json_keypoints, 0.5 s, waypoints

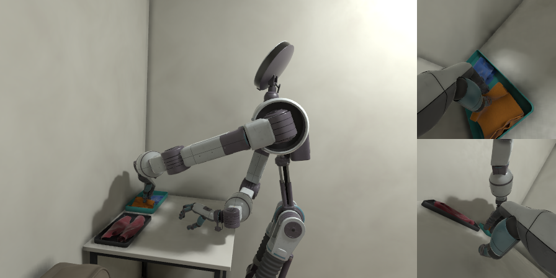R 427 41 63, 69 -20 -70, 67 -20 72, 44, tips 21 26 154, 30 90 155, 6 90 155. L 751 -207 52, 17 15 -97, 11 98 17, 0, tips 22 -49 153, 30 -68 155, 6 -65 153. Base. Camera 111 1401 704, 16 -98 -14, -98 -17 6
{"right": {"points": [344.2, 65.1, 146.8, 405.6, 47.8, 40.3, 448.2, 35.0, 86.0], "thumb": [20.8, 25.9, 153.6], "index": [30.0, 90.2, 154.8], "middle": [5.9, 90.0, 154.6]}, "left": {"points": [730.7, -225.3, 168.7, 752.2, -197.0, 53.6, 749.9, -216.6, 50.1], "thumb": [22.2, -49.2, 152.5], "index": [30.4, -68.2, 154.9], "middle": [5.9, -65.1, 152.6]}, "base": [0.0, 0.0, 0.000]}

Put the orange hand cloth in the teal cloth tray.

{"right": {"points": [344.4, 65.1, 147.8, 405.4, 47.9, 41.1, 447.9, 35.2, 86.1], "thumb": [21.0, 25.6, 153.6], "index": [30.0, 90.4, 154.8]}, "left": {"points": [731.8, -228.5, 165.7, 753.0, -200.8, 50.5, 751.0, -220.4, 47.1], "thumb": [24.0, -69.8, 144.2], "index": [29.2, -51.5, 148.0], "middle": [6.6, -62.2, 151.4]}, "base": [-0.4, 0.0, 0.000]}
